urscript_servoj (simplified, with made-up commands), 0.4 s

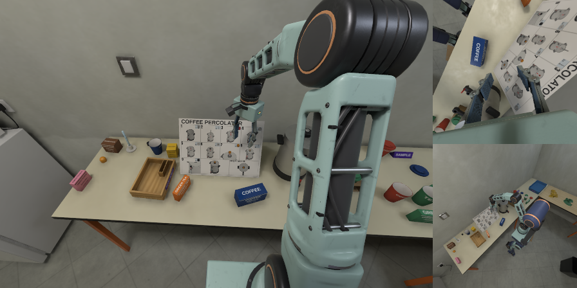R joints 3 28 11 95 -6 58 49, 537 47 275, 0 0 -100, 64 77 0, 67. Torso joints 412. Base. Camera 1 138 771, 71 3 -71, 4 -100 0
servoj([0.0566, 0.4808, 0.1945, 1.6548, -0.0996, 1.0178, 0.8612])
rq_move(132)
set_torso([0.412])
set_base([0.000, 0.000, 0.0000])

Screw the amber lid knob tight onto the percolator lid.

servoj([0.0558, 0.4805, 0.1943, 1.6550, -0.1002, 1.0178, 0.8621])
set_base([0.001, 0.039, 0.0000])
